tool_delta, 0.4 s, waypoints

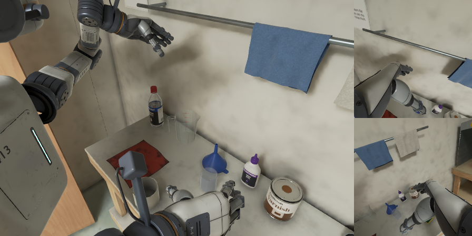R 37 353 250, 2 59 80, 100 -4 0, 96, tips 15 -12 123, 21 106 124, 4 106 125, -13 107 122, -28 104 102. L -41 208 656, 73 67 -10, -18 5 -98, 96, tips 15 12 123, 21 -106 124, 4 -106 125, -13 -107 122, -28 -104 102. Camera 1659, -1 59 81, 100 2 0

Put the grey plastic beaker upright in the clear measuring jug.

R529501478500500500500 L528498475
